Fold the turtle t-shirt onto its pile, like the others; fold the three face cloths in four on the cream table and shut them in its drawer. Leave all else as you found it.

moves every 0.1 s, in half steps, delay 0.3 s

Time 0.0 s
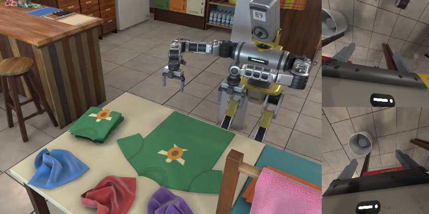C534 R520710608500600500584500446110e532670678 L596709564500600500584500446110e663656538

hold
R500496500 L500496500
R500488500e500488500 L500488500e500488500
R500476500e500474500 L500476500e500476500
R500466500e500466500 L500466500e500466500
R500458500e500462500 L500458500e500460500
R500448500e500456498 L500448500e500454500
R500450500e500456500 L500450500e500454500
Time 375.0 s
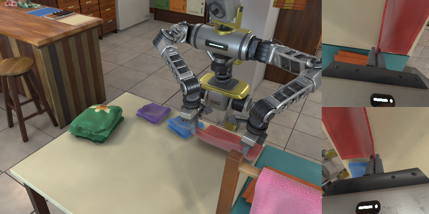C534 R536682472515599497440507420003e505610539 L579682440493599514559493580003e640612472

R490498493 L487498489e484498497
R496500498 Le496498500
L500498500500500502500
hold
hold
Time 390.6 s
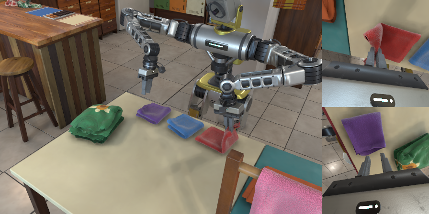C534 R483678541486597479448474418029e459606615 L572685478517598487425521562007e631611470

L479512519493500491500
L479512519493502491500
L481514515491502489500
L483514511491500489500
L485514511491500491500
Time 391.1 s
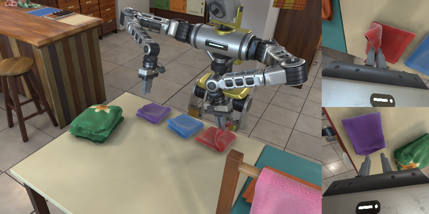C534 R483678541486597479448474418029e459606615 L566688483525595480427532560007e616611470

L487514511491500489500
L487516511493500489500
L485516511493500489500
L487518511491500489500
L487520511489500487500
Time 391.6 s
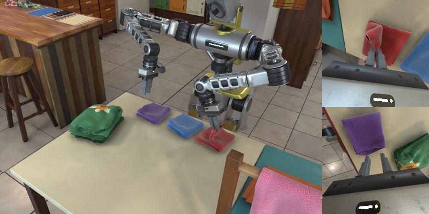C534 R483678541486597479448474418029e459606616 L562692486534590472431544557007e602614472

L487522509489502487500
L487520509491502489500
L494512506494500494500
hold
hold
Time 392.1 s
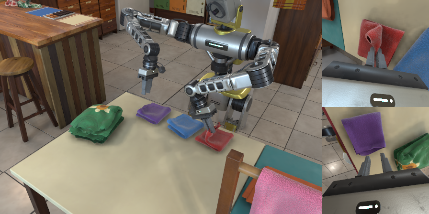C534 R483678541486597479448475418029e459606616 L558697489543583464437556553007e589618476

hold
L502496498500500500509
L504494496500500500518e502488500
L506494494
L506494494500500498508
L506494494
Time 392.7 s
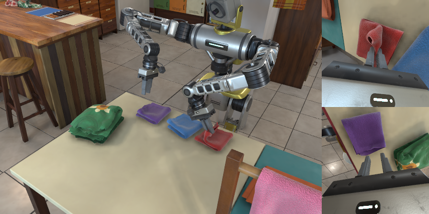C534 R483678541486597479448475418029e459607616 L558698489544582464437557553025e589618476

L506494494500500500509
L506494494
L504496494
L502498496
hold
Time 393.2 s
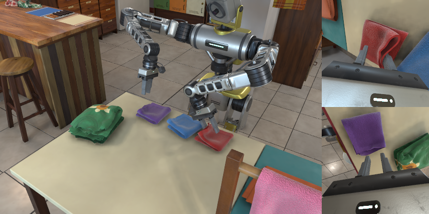C534 R483678541486597479448474418029e459607616 L560696488544582464437557553042e591616476

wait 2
L500500502
L491498507502500502500
L483498515504500506500
L479498517504500506500
L481498517504500506500
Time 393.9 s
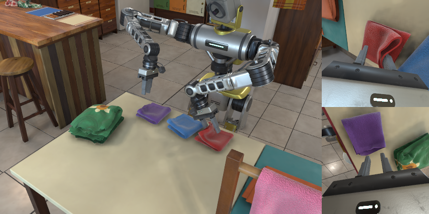C534 R483678541486597479448474418029e459607616 L561695487544582464437557553042e591616475

L481498517504500506500
L481498517506500506500
L479494519507500509500
L477488518509500513500
L477486518511500515500
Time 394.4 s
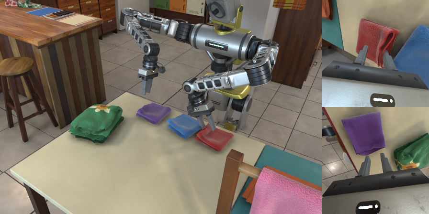C534 R483678541486597479448474418029e459607616 L555695492539586467434551555042e589616476

L479482517513500515500
L487470507515500517500
L496456498517500521500
L502448494519500521500
L503448492519500521500
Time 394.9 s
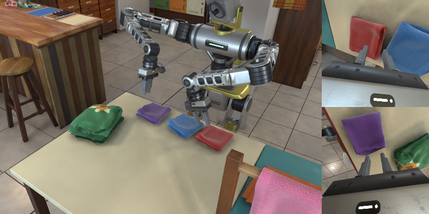C534 R483678541486597479448475418029e459607616 L549691497528593477428536560042e594614475

L501448492519500521500
L502452494517500521500
L502470496509500513500
hold
hold
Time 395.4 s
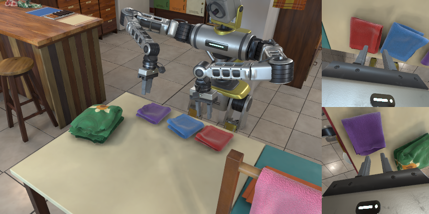C534 R483678541486597479448474418029e459607616 L549676495507600493423510564042e612610470

hold
hold
hold
hold
L500502500
hold
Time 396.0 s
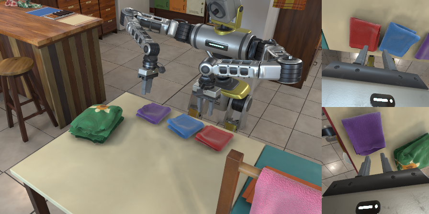C534 R483678541486597479448474418029e459607616 L549674495504600496423506564042e614610470

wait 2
B496500499
B486500496
B471500492
B458500488
B448501485
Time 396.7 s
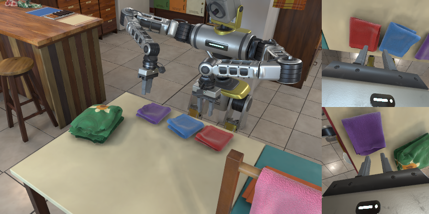C534 R483678542486597479448475419029e461607618 L550675495504600496423506564042e614610472

B443501484
B444501484
B449501485
B457501487
B469500491
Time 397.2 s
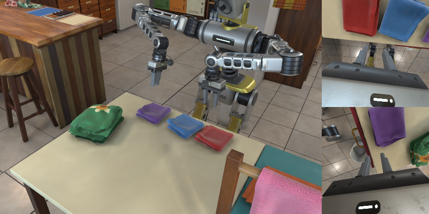C534 R497678569485597479444475421029e480607647 L561674518504600496427506568042e625610493

B484500495
hold
hold
hold
hold
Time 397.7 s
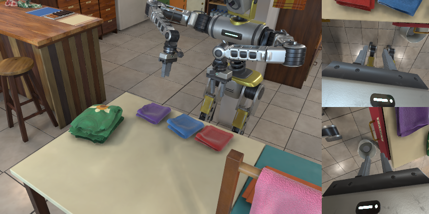C534 R508678586484597480441474424029e490607662 L570674534503600495429506571042e631610503

hold
hold
R502528496490496499496 L500504468502500504516
R504554494480492499500 L498508438504498506500
R506564494478490498500e498556534 L499510428504498506500
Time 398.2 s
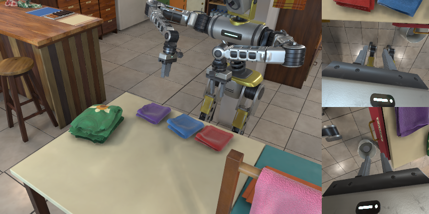C534 R507678586484597480441474423029e490607662 L569674533504600496429506571042e631610503

R506562496478490500500 L499508428503498508500
R506562496476490500500e504550534 L499508428503498508500
R506560494476490498500e506550528 L499508428503498508500
R504562494476490498500e508544525 L499510428503498508500e514506499
R504560494476490500500e508540523 L499510428503498508500e516510499
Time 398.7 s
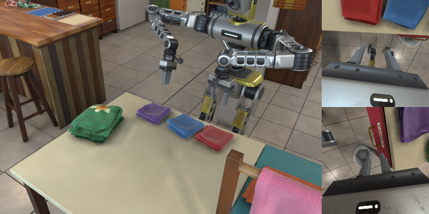C534 R508692584487591462447461425025e490620669 L569676516498600499428499570058e641614501

R506560496476490500500e509540519 L499508428503498508500
R506560494478492498500e509544515 L501510432503498508500
R503552486488494499500e504544498 L500512444503498508500
R500546478496498500500 L501516456504500506500
R498542472 L501518460502500504500
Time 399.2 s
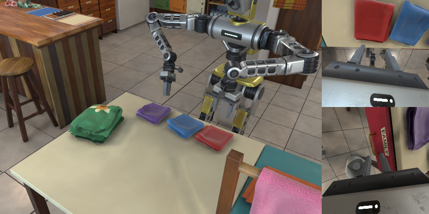C534 R510710583492581441453445431025e492632674 L568679496490599503427491568058e646617500

R496540472 L503518462502500504500
R496542474e502538472 L503518462502500506500
R498538474e506540478 L503516464502498506500
R499524486e503524486 L502510478
Re500506494
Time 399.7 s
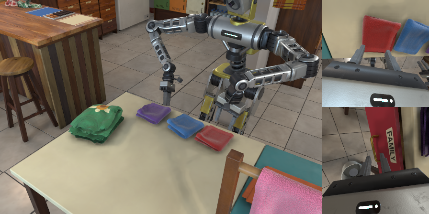C534 R510722576493578438454443432025e492642666 L569684484485599506428485568058e646621500

R500500500
L500498500500500500500
L500500500
hold
hold
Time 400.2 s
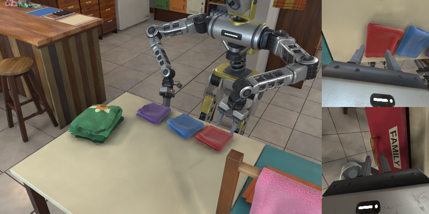C534 R510727574493578438454443432025e492645664 L569685480483598507428483567058e646622500

L498500500
R498498500
hold
hold
hold
R499510492
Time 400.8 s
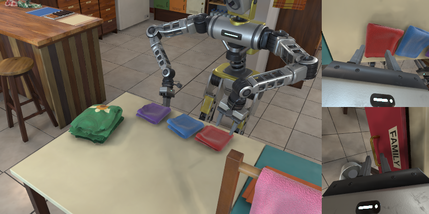C534 R509726573493578438454443432025e492645664 L569685480483598507428483567058e646622500

R499520486e505522488
R499524484e507526488
R499522484e505522486
R499520484e505522486
R499522484e507522486
R499522484e507522486 L500498500
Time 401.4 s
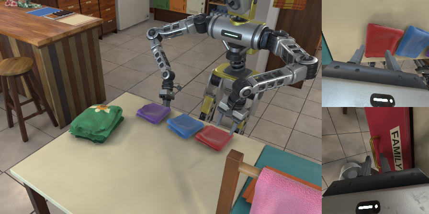C534 R509731571493578438454443432025e493649661 L569685480483598507428483567058e646622500

R499522486e507520488
Re504512494
R500504498
hold
hold
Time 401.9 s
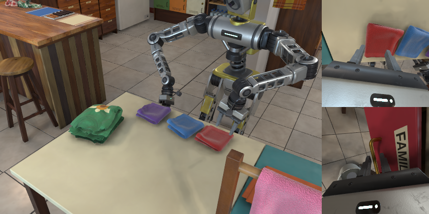C534 R509736566493578438454443432025e494654658 L569685480483598507428483567058e646622500

R500498500500500500490
hold
R500500500
hold
R500500500500500500484
hold
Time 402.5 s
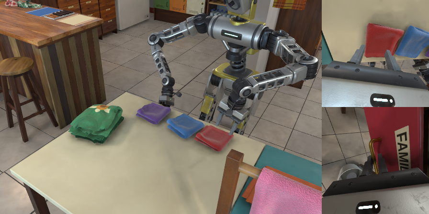C534 R509736566493578438454443432015e495655658 L569685480483598507428483567058e646622500

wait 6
R498498498
R500498502
R504498504
R505498508
R509498515
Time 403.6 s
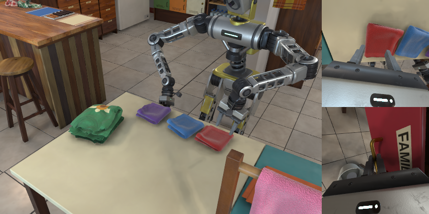C534 R509737567493579439455443432009e495655658 L569685480483598507428483567058e646622500

R515498521
R518498525
R518498527
R518498527
R518498527
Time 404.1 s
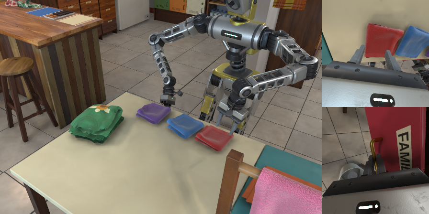C534 R512737570493579438455442432009e496656663 L569685480483598507428483567058e646622500

R518498527
R518498527
R518498527
R518498527
R518498527
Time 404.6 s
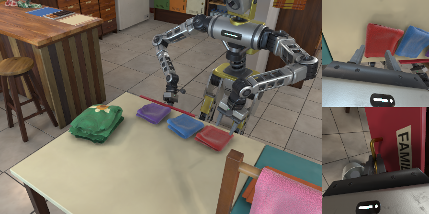C534 R516737577493578438455442432009e503662673 L569685480483598507428483567058e646622500

R518498525
R518498525
R518498527
R518498527
R518498527
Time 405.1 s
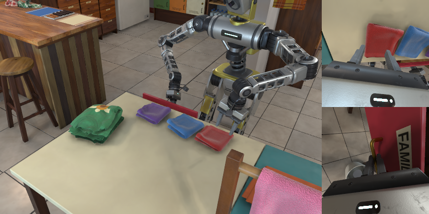C534 R520737583493578438455442432009e512666683 L569685480483598507428483567058e646622500

R518498525
R518498525
R518500527
R518500527
R518500527
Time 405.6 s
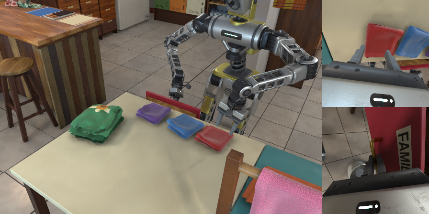C534 R525737590493578438455442432009e522669691 L569685480483598507428483567058e646622500

R518500527
R518500527
R518500525
R515500521
hold
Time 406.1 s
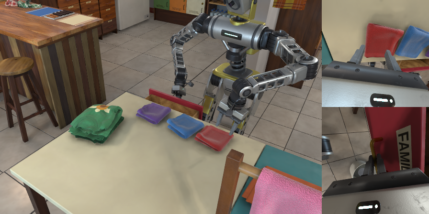C534 R529737597493578438455442432009e532669699 L569685480483598507428483567058e646622500

hold
hold
R504500504e516504505
R507500509e521502510
R509500513e519498509
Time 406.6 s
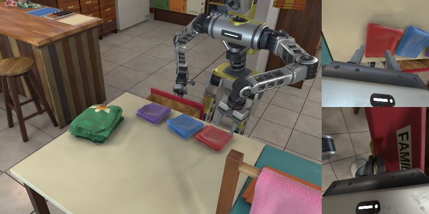C534 R531737599493578438455442432009e536669701 L569685480483598507428483567058e646622500

R509500513e517496509
R509500513e515496509
R509500513e515496509
R509500513e515496509
R509500513e515496509
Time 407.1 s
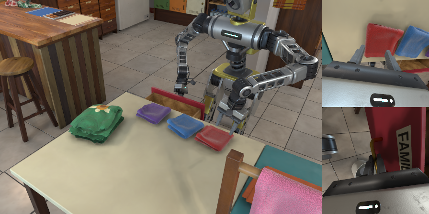C534 R532737601493578438455442432009e540669703 L569685480483598507428483567058e646622500

R509500513e515496509
R509500513e515496509
R509500513e515494509
R509498513e516494507
R509498513e516494507
